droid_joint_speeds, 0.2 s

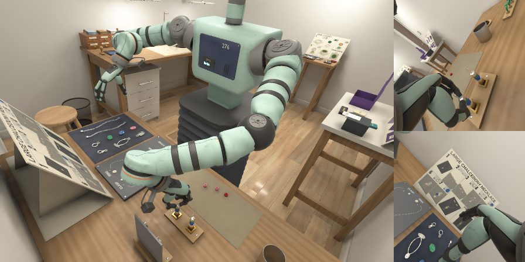R joints 43 66 -37 137 80 -108 103, 413 -217 219, 0 0 -100, 100 0 0, 81, tips 13 -10 103, 18 89 104, 3 90 105. L joints 65 32 -69 59 139 -144 -108, 468 224 55, 0 0 -100, 91 -41 0, 2, tips 16 -27 90, 16 -47 92, 6 -38 53. Torso joints 302. Base. Camera 727 472 582, -63 -52 -57, -69 72 10

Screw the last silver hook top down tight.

[0.00, 0.00, 0.00, 0.00, 0.00, 0.00, 0.00, 0.00, 0.000, 0.000, 0.000, 0.000, 0.000, 0.000, 0.000, 0.000, 0.000, 0.00, 0.00, 0.00, 0.00, 0.00, 0.00, 0.00, 0.95, -0.003, 0.021, 0.004, 0.000, -0.015, 0.005, 0.000, 0.009, -0.001, 0.000, 0.000, 0.000, 0.00]
